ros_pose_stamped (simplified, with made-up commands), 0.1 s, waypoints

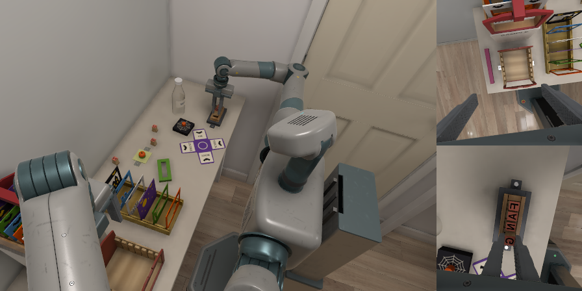R 393 -553 76, -1 0 -100, -100 0 1, 18. L 424 303 405, 0 0 -100, 0 -100 0, 128. Base. Camera 190 431 989, 11 -64 -76, -95 -29 11
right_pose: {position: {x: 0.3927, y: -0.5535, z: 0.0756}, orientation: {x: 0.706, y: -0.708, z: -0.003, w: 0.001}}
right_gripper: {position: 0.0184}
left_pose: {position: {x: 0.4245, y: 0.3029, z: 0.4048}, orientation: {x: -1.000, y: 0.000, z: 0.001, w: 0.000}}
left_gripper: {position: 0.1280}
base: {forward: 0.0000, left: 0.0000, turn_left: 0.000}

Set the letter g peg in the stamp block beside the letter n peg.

right_pose: {position: {x: 0.3933, y: -0.5540, z: 0.0615}, orientation: {x: 0.706, y: -0.708, z: -0.003, w: 0.000}}
right_gripper: {position: 0.0004}
left_pose: {position: {x: 0.4244, y: 0.3033, z: 0.4048}, orientation: {x: -1.000, y: 0.000, z: 0.000, w: 0.000}}
base: {forward: 0.0001, left: 0.0001, turn_left: 0.001}
